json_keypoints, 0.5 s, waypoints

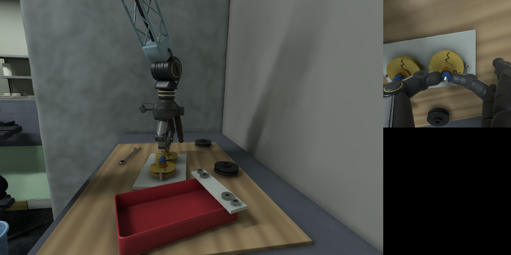R 647 289 83, 0 0 -100, 33 94 0, 16, tips 0 -22 158, 30 99 175, 0 17 160, -30 105 172. Camera 629 -373 299, 16 96 -21, 99 -16 2
{"arm": {"points": [646.9, 289.3, 203.2, 640.6, 271.8, 83.3, 652.7, 306.1, 83.2], "thumb": [0.0, -22.4, 158.2], "index": [30.3, 98.9, 174.8], "middle": [0.0, 17.3, 160.2], "ring": [-30.3, 104.7, 171.9]}}

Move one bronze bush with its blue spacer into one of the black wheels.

{"arm": {"points": [650.0, 293.2, 279.6, 646.7, 282.6, 159.6, 653.5, 303.3, 159.6], "thumb": [0.0, -13.7, 153.8], "index": [30.3, 96.5, 176.1], "middle": [0.0, 5.2, 153.2], "ring": [-30.3, 98.7, 174.5]}}
